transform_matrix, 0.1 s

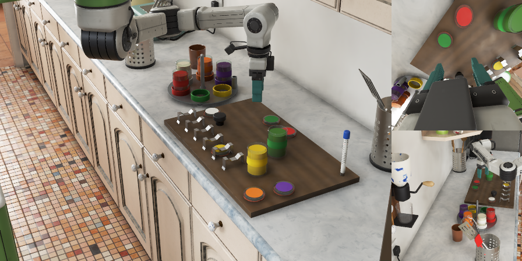R 775 -26 1039, 1 0 -100, -56 -83 -1, 69. Base. Camera -71 -1427 1824, 36 79 -49, 90 -43 -3
matrix: 0.826 -0.564 0.007 0.775 -0.564 -0.826 0.002 -0.026 0.005 -0.006 -1.000 1.039; gripper: 0.069
base: 0.000 0.000 0.000

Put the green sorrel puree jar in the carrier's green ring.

matrix: 0.826 -0.564 0.007 0.766 -0.564 -0.826 -0.002 -0.079 0.006 -0.002 -1.000 1.037
